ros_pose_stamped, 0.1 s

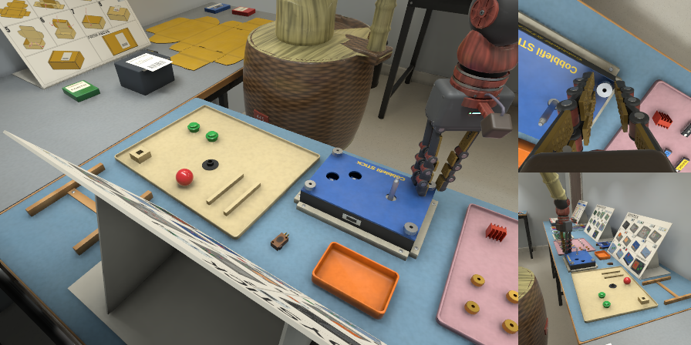R 260 500 63, -1 0 -100, -70 72 1, 25. Camera 764 599 457, -51 -55 -66, -72 69 -1
pose: {position: {x: 0.2604, y: 0.4999, z: 0.0632}, orientation: {x: 0.377, y: -0.926, z: -0.002, w: 0.002}}
gripper: {position: 0.0252}

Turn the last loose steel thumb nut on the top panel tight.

pose: {position: {x: 0.2600, y: 0.5007, z: 0.0623}, orientation: {x: 0.425, y: -0.905, z: -0.002, w: 0.003}}
gripper: {position: 0.0102}
